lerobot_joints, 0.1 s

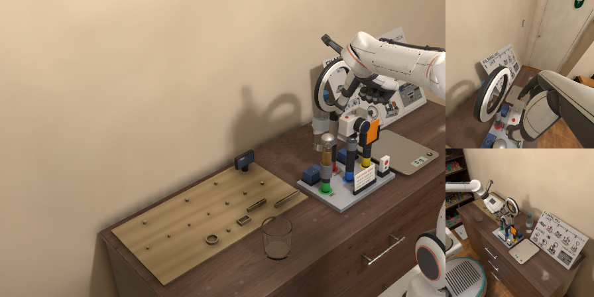R joints 19 -12 116 -53 56 82, 541 -253 1094, 40 0 -92, 2 -100 0, 57, tips 21 12 176, 22 120 178, 9 62 105, -14 57 93, -30 56 85. Torso joints 442. Base. Camera -320 829 1862, 67 -49 -55, -62 -78 -7
{"j1.pos": 18.8, "j2.pos": -11.5, "j3.pos": 115.7, "j4.pos": -53.1, "j5.pos": 55.9, "j6.pos": 82.2, "grip.pos": 42, "thumb_x.pos": 21.0, "thumb_y.pos": 12.3, "thumb_z.pos": 176.5, "index_x.pos": 21.5, "index_y.pos": 119.9, "index_z.pos": 177.9, "middle_x.pos": 9.1, "middle_y.pos": 61.9, "middle_z.pos": 105.3, "ring_x.pos": -13.7, "ring_y.pos": 56.9, "ring_z.pos": 93.3, "little_x.pos": -30.0, "little_y.pos": 55.6, "little_z.pos": 84.5, "t1.pos": 442.1, "forward.pos": 0.0, "left.pos": 0.0, "turn_left.pos": 0.0}

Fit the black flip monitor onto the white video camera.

{"j1.pos": 11.8, "j2.pos": -11.8, "j3.pos": 114.6, "j4.pos": -58.3, "j5.pos": 63.1, "j6.pos": 87.5, "grip.pos": 33, "thumb_x.pos": 21.0, "thumb_y.pos": 16.3, "thumb_z.pos": 176.5, "index_x.pos": 21.5, "index_y.pos": 114.9, "index_z.pos": 177.9, "middle_x.pos": 8.1, "middle_y.pos": 61.9, "middle_z.pos": 105.3, "ring_x.pos": -14.7, "ring_y.pos": 56.9, "ring_z.pos": 93.3, "little_x.pos": -30.0, "little_y.pos": 54.7, "little_z.pos": 84.5, "t1.pos": 442.0, "forward.pos": 0.0, "left.pos": 0.0, "turn_left.pos": 0.0}
